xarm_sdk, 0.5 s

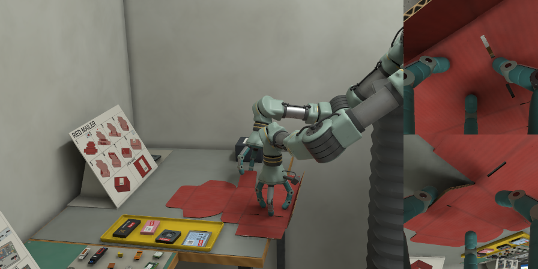R 592 -164 840, 18 36 -91, -24 92 32, 75, tips 0 -53 147, 36 21 146, -37 21 147. L 498 35 799, 1 -1 -100, 6 100 -1, 61, tips 0 39 147, 33 -19 146, -33 -19 146. Base. Camera 335 1650 1520, 22 -93 -28, -97 -22 -5
right.set_servo_cartesian([591.7, -164.1, 839.9, 160.9, 14.7, -170.2])
right.set_gripper_position(452)
right.move_thumb(0.0, -52.9, 147.4)
right.move_index(36.4, 21.3, 146.4)
right.move_middle(-36.5, 21.0, 146.7)
left.set_servo_cartesian([498.0, 35.5, 799.5, -179.7, 0.6, 176.7])
left.set_gripper_position(364)
left.move_thumb(0.0, 38.9, 146.6)
left.move_index(33.5, -18.6, 146.5)
left.move_middle(-33.1, -18.6, 146.2)
base.move(0.0, 0.0, 0.0)

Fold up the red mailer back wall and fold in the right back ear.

right.set_servo_cartesian([596.1, -98.6, 839.9, 175.0, 4.1, -165.5])
right.set_gripper_position(416)
right.move_thumb(0.0, -42.2, 146.0)
right.move_index(36.6, 21.3, 146.5)
right.move_middle(-37.0, 21.2, 146.8)
left.set_servo_cartesian([497.2, 37.5, 783.2, -179.7, 0.2, 176.6])
left.set_gripper_position(375)
left.move_thumb(0.0, 39.4, 147.4)
left.move_index(33.0, -19.2, 147.3)
left.move_middle(-34.0, -20.0, 147.0)
base.move(0.1, 0.0, 0.0)
